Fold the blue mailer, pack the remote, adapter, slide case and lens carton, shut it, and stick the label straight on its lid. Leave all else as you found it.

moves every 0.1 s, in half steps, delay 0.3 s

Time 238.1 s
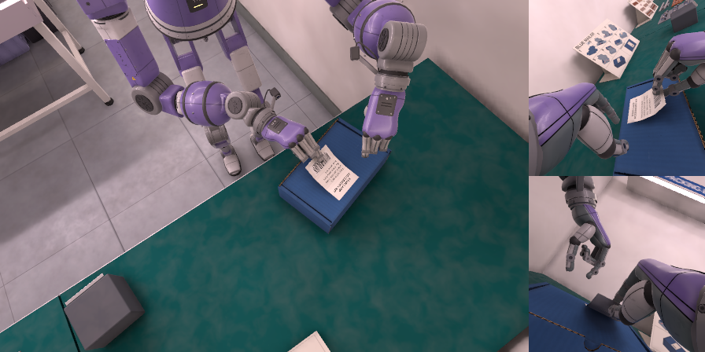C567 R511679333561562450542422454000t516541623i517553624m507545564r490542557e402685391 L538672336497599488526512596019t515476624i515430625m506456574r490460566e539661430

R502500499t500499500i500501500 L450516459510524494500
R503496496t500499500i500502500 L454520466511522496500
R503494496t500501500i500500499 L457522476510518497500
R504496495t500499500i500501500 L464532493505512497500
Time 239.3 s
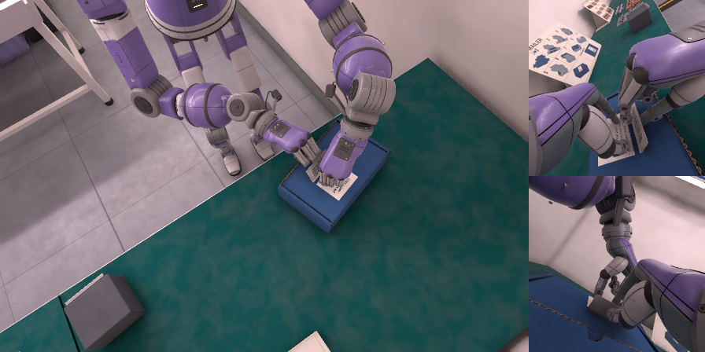C567 R512681332558566452545425452001t516535623i516557624m507545564r490542557e402684388 L519685325501600501551498586018t515476624i515431625m506456574r490460566e531659413

Rt500502499 L502510503
Rt500503500
hold
Rt500503500 Li499498501
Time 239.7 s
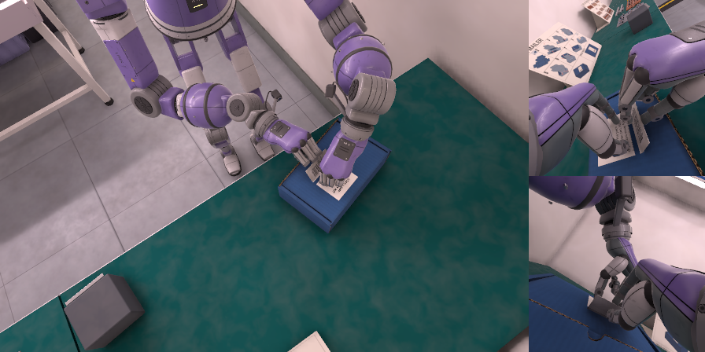C567 R512682332558566452545425452002t516534623i516557624m507545564r490542557e402684388 L519685325501600501551498586018t515476624i515431625m506456574r490460566e531659413

hold
Li499497501
Li500497501
hold
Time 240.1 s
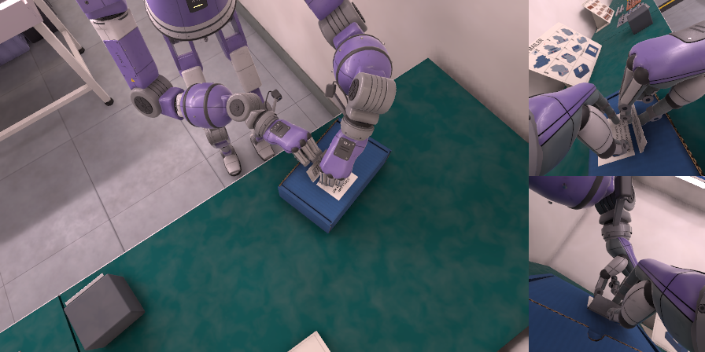C567 R512681332558566452545425452000t516536623i516557624m507545564r490542557e402684388 L519685325501600501551499586018t515476624i515431625m506456574r490460566e531659413

Rt500502499
L501512502i500496500
hold
R498500501t500498500i499503500m500500501r500500501
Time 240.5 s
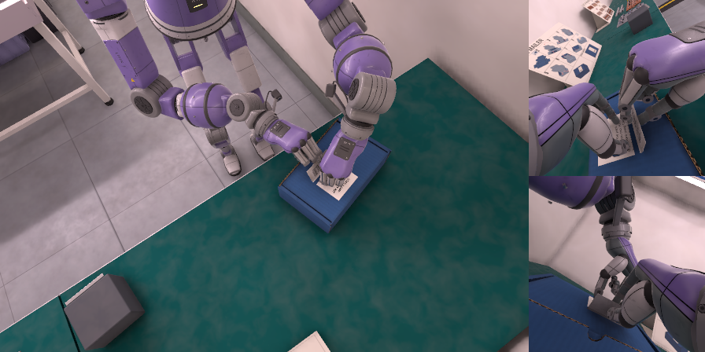C567 R512681332558566452545425452000t516537623i516557624m507545564r490542557e402684388 L519685325501600501551499586018t515476624i515431626m506456574r490460566e531659413

R486498512t500489501i499511501m500500502r500499504
R469496522t500481501i499516501m500497505r500498506e463504504
R450490521501498502500t500482500i500514501m500499504r500499505e444500494 Li499496501
R435484511506498506500t500486499i500508501r500499504e431490479 L503508501
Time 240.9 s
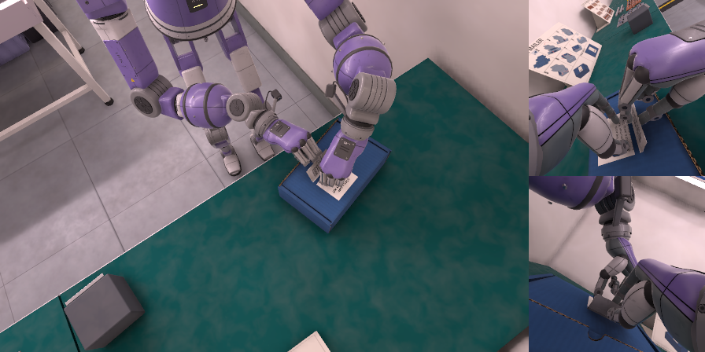C567 R511681332558566452545425452003t516534623i516559624m507545565r490542558e402684388 L519685325501600501551499586018t515476624i515431625m506456574r490460566e531660413

R445484471511494517500m500501505r500500503 L506494499i498494501
R461484430517488527500t498493499 L514482492
R470488405521486534500t497498500m500500504 L526484476i499499500
R475490397523486537500t497501500 L534498470i500503500
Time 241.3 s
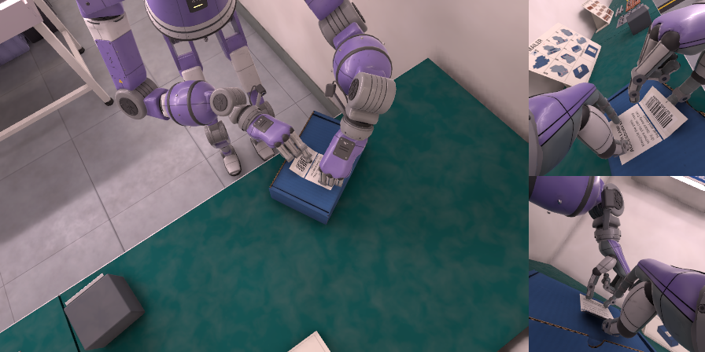C567 R501680334556569455548428450030t517515624i515575625m507544569r490540564e392684387 L519684326501600501552498586019t515476624i516430625m506456574r490460566e531660413

R476488395523486537500t497505501 L524516477
R476486399522488536500t500507501 L512526489
R476484403521488534500 L505520497i500502499
R481488417518488529500t501504500
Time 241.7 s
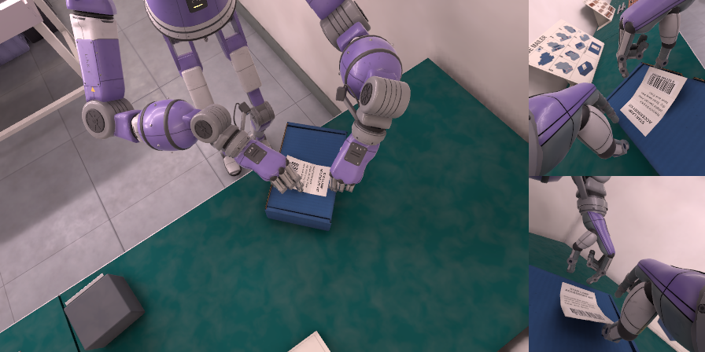C567 R495678315540587471569450447033t515511624i515575626m507544574r490540566e386666361 L525683321501600503551497586020t515477624i514428626m506456574r490460566e531655409

R485490433515492523500
R490494453511494517500
R495496475 Li500500501
hold
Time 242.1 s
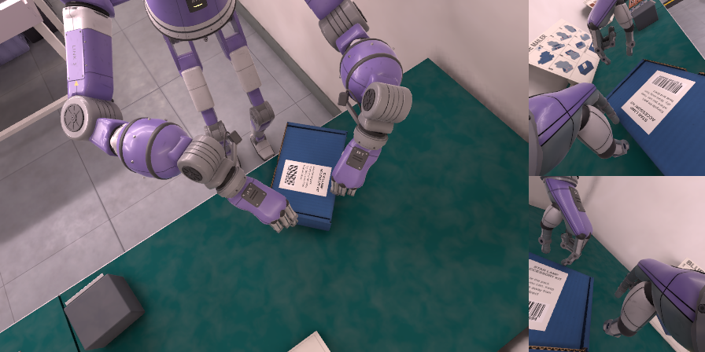C567 R490676298522596485581474448027t515517625i515575626m507544574r490540566e391645346 L525685320501600501552498586019t515477624i515430625m506456574r490460566e531655408

hold
hold
R501502497
R501502497501500502500 L502510503
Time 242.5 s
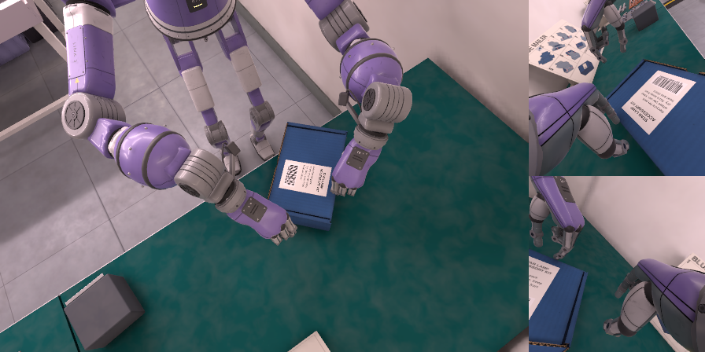C567 R488675292515598491584482450026t515518624i515575626m507544574r490540566e395640343 L525685320501600501552499586019t515477624i515430625m506456574r490460566e531655408

L496496509
L486482517
L470478528
L455484539
L451494543
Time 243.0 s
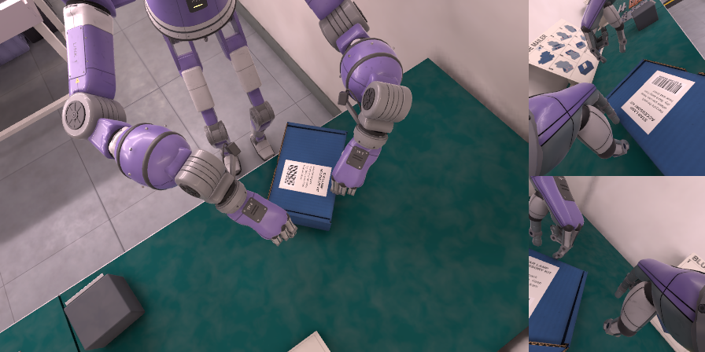C567 R488675291515599491585483449026t515518624i515575626m507544574r490540566e396640343 L525684321501600502551498586019t515477624i515430626m506456574r490460566e531655409

R500500500 L453500542
L466510530
L480518518
L490524508
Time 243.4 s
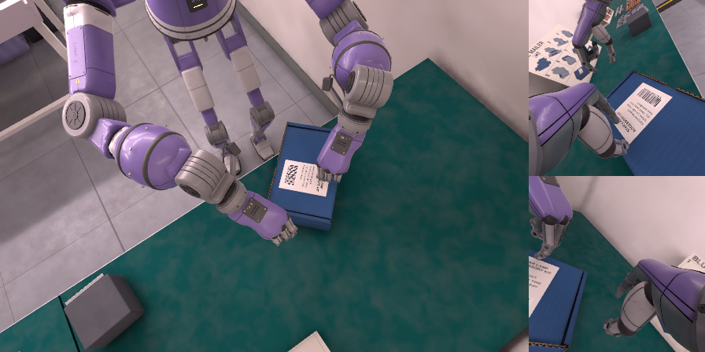C567 R488675291515599491585483449026t515518624i515575626m507544574r490540566e396640343 L517681328502600502551497586019t515477624i515430626m506456574r490460566e531660414

L498522501
L500516500
hold
Li500499500
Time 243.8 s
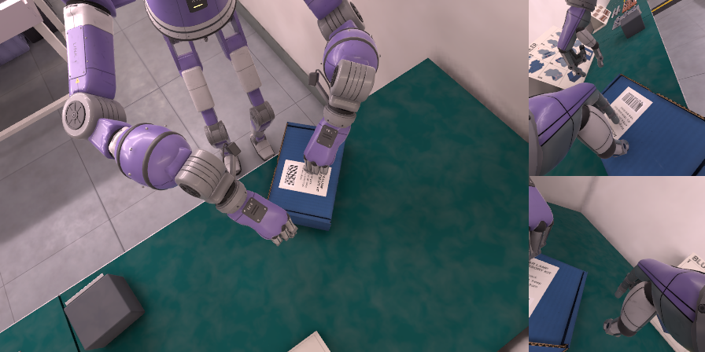C567 R488675291515599491585483449026t515518624i515575626m507544574r490540566e396640343 L511684333502600502551497586019t515477624i515430626m506456574r490460566e530663418

hold
Li500498500
hold
hold
hold
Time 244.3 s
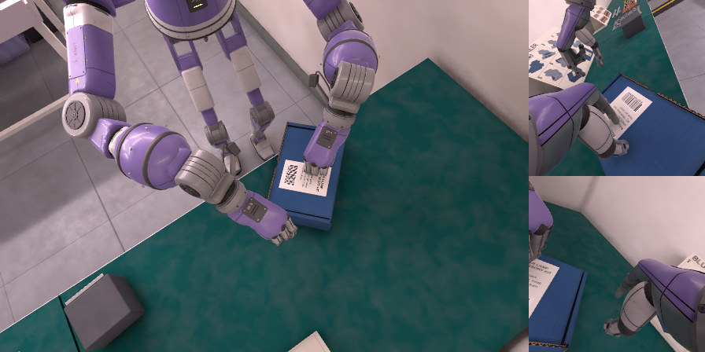C567 R488675291515599491585483449026t515518624i515575626m507544574r490540566e396640343 L511685332501600501551499586018t515477624i515431625m506456574r490460566e530664419

Li499498501
hold
hold
Li500497501
hold
hold
Li500497501
hold
R501502497
Li499496501
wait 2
L503496501
L502482499502498499500
L502480492500490500500i500499500
L502490487502482499500i500502499
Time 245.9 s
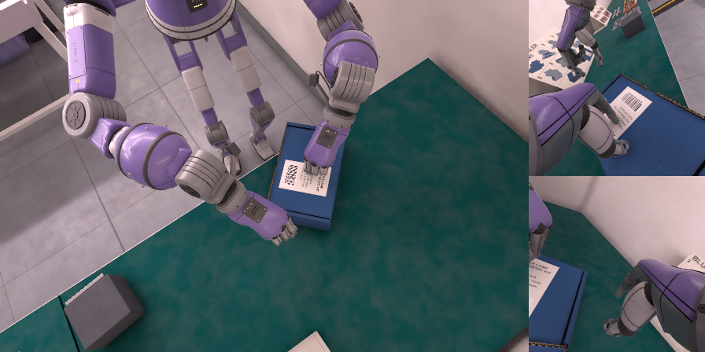C567 R488675291515599491585483449026t515518624i515575626m507544574r490540566e396640343 L511685333501600501551499586018t515477624i515431625m506456574r490460566e530664419

L503498480502474499500
L505500476500468500500i500502500
L506500474500464500500
L504500475500464500500
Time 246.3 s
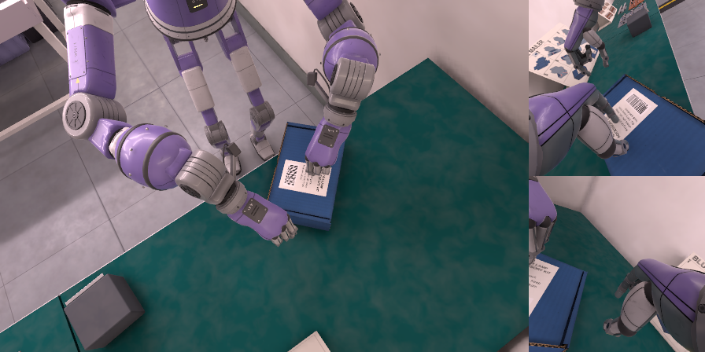C567 R488675291515599491585483449026t515518624i515575626m507544574r490540566e396640343 L512682331501600502545497589020t515477624i515428626m506456574r490460566e530663417

L503502476500468500500
L503506480499474498500
L502518487499484498500
L503528496500492500500
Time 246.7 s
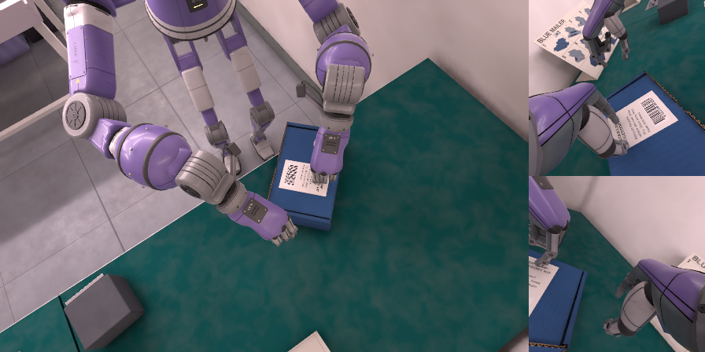C567 R488675291514599491585483449026t515518624i515575626m507544574r490540566e396640343 L513682326500600503520497598019t515477624i515430626m506456574r490460566e527663414

L500520500
Li500499500
R502502499 L501514502502502499500
hold
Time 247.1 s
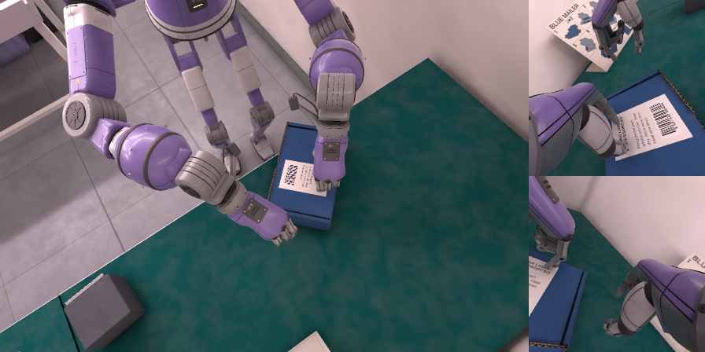C567 R488675291515599491585483449026t515518624i515575626m507544574r490540566e396640343 L513684323500600502507498600018t515477624i515431625m506456574r490460566e525664413

hold
Li500497501
hold
hold
